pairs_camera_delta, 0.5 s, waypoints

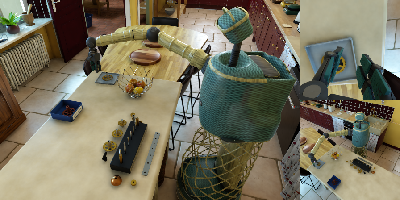R -448 -258 1845, 0 79 61, -80 -37 48, 42. Base. Camera 1037, 0 -79 -61

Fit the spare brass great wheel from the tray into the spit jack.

position x=+89 y=-34 z=-9 rotation rx=-0.1 ry=-6.4 rz=-4.7 | base forward=+0 left=+0 turn_left=+0.0
